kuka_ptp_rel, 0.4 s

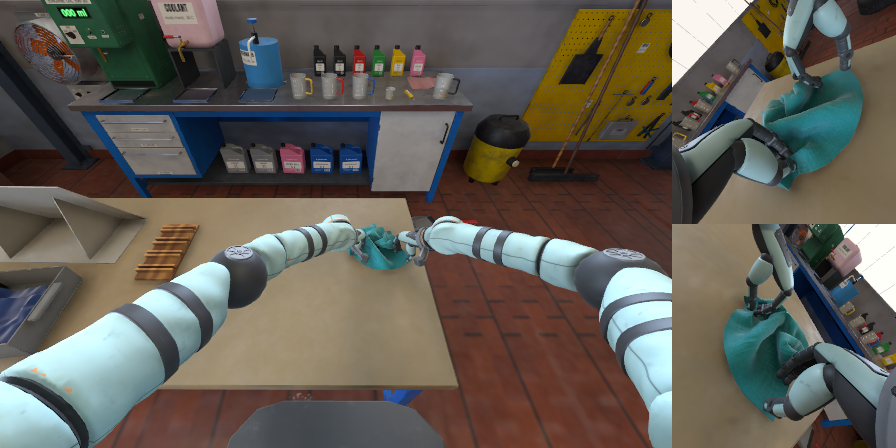R joints 58 45 -82 69 78 -28 19, 562 -205 870, 0 0 -100, 85 53 0, 29, tips 12 19 105, 18 60 106, 3 60 105. L joints 69 -1 -87 28 75 -33 35, 577 -66 863, 0 -1 -100, -87 50 -1, 0, tips 14 -37 102, 17 -48 105, 3 -45 104. Torso joints 371. Base. Head 0 45. Camera 86 -1 1504, 69 0 -72, 0 -100 0

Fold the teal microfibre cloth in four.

R: PTP_REL {A1 -0.36, A2 -0.67, A3 -0.09, A4 -1.39, A5 1.72, A6 0.76, A7 -2.79}
R: GRIP(28.0)
